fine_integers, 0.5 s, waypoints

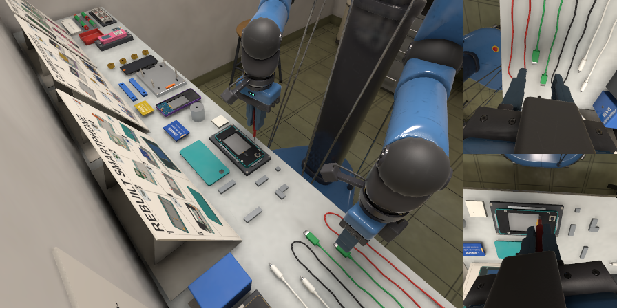R 342 -7 117, 0 -1 -100, -23 97 0, 13. L 396 332 102, 0 0 -100, 100 -1 0, 43. Base. Camera 693 349 605, -38 -50 -78, -78 63 -2
34241,-690,11740,3688,-31187,80,1287,39558,33208,10241,22287,22114,-38,4317,0,0,0

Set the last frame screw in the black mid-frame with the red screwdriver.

34286,1237,11094,7590,-30464,-87,9,39572,33223,10226,22291,22116,-43,4317,-7,12,0
